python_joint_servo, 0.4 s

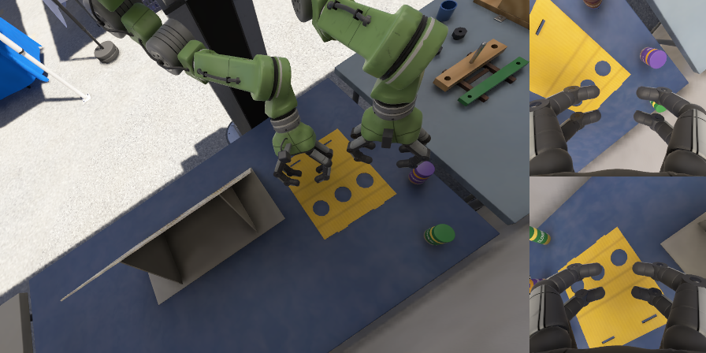R joints -24 -32 86 48 136 86 -55, 563 -66 100, 56 -8 -82, -50 -83 -25, 36, tips 18 -26 131, 18 26 131, -18 26 131, -18 -26 131. L joints -13 18 56 38 42 -128 -81, 631 83 151, 17 2 -98, 74 65 14, 44, tips 18 30 131, 18 -30 130, -18 -30 130, -18 30 131. Torso joints 651. Base. Camera 755 -153 655, -43 0 -90, 49 84 -23
right.servo_j([-0.422, -0.566, 1.496, 0.839, 2.379, 1.496, -0.953])
right.gripper.move(0.036)
right.move_thumb(0.018, -0.026, 0.131)
right.move_index(0.018, 0.026, 0.131)
right.move_middle(-0.018, 0.026, 0.131)
right.move_ring(-0.018, -0.026, 0.131)
left.servo_j([-0.231, 0.306, 0.969, 0.670, 0.734, -2.225, -1.421])
left.gripper.move(0.044)
left.move_thumb(0.018, 0.030, 0.131)
left.move_index(0.018, -0.030, 0.130)
left.move_middle(-0.018, -0.030, 0.130)
left.move_ring(-0.018, 0.030, 0.131)
torso.move(0.651)
base.move(0.000, 0.000, 0.000)

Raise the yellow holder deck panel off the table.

right.servo_j([-0.399, -0.353, 1.320, 0.675, 2.491, 1.219, -1.271])
right.move_thumb(0.018, -0.027, 0.131)
left.servo_j([-0.233, 0.433, 0.837, 0.649, 0.772, -2.251, -1.921])
left.move_thumb(0.018, 0.029, 0.131)
left.move_index(0.018, -0.030, 0.131)
left.move_ring(-0.018, 0.030, 0.130)
